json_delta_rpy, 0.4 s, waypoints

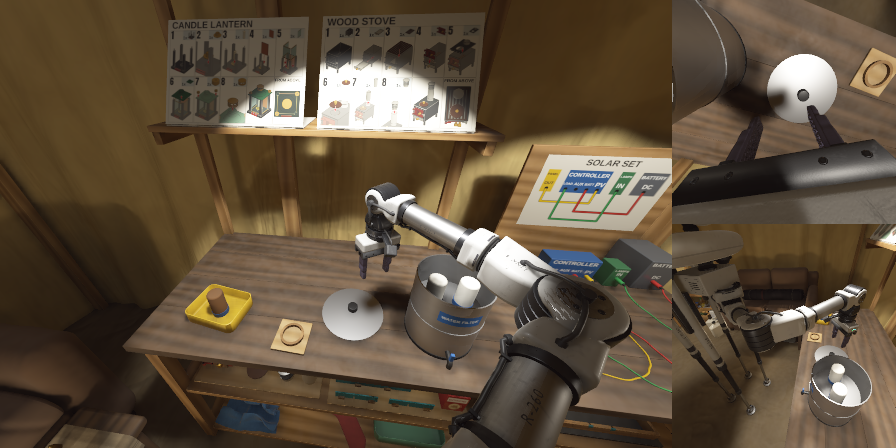R 765 88 202, -2 0 -100, -66 75 1, 63. Base. Camera 254 29 677, 80 27 -54, 32 -95 0

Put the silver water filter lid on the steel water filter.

{"arm": {"position": {"x": -5.9, "y": 35.2, "z": -63.6}, "rotation": {"roll": 0.4, "pitch": -0.2, "yaw": 49.6}}, "base": {"forward": -0.1, "left": -0.1, "turn_left": 0.0}}
